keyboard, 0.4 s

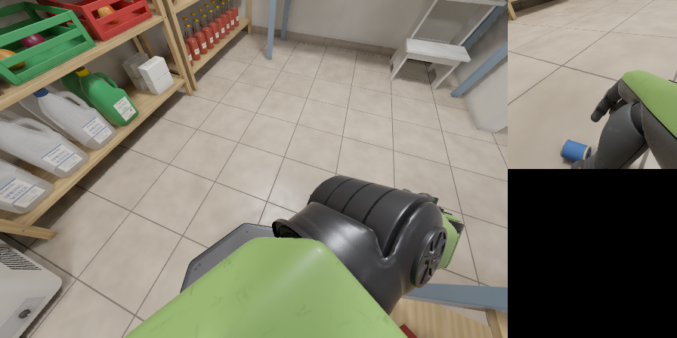R 351 778 337, -64 77 3, 8 2 100, 36, tips 15 11 125, 15 81 126, 6 44 74, -10 40 66. Base. Camera 848, 0 85 53, 100 0 0

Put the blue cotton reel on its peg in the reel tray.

> a14 f13 w3 i2 x8 thumb 0 -3 0 middle 0 0 1 ring 0 0 1
